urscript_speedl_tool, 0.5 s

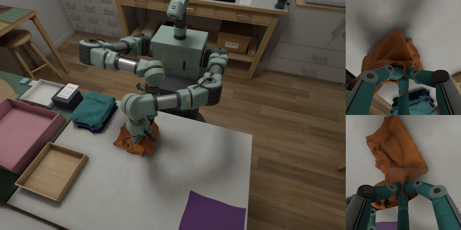R -120 697 503, -19 96 -21, 95 23 21, 3, tips 0 -10 143, 9 4 142, -7 4 142. L -150 699 393, -10 99 8, -30 5 -95, 3, tips 0 11 143, 8 -4 142, -8 -4 142. Base. Camera 863, 0 81 59, 100 0 0

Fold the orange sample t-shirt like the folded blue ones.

speedl(in_tool([0.063, -0.070, 0.088, -0.06, -0.08, 0.04]), a=5) # right
rq_move(221) # right
set_thumb([0.000, 0.000, 0.000]) # right
set_index([0.000, 0.000, 0.000]) # right
set_middle([0.000, 0.000, 0.000]) # right
speedl(in_tool([-0.090, 0.006, 0.090, -0.03, 0.11, 0.00]), a=5) # left
rq_move(221) # left
set_thumb([0.000, 0.000, 0.000]) # left
set_index([0.000, 0.000, 0.000]) # left
set_middle([0.000, 0.000, 0.000]) # left
set_base([0.000, 0.000, 0.000])
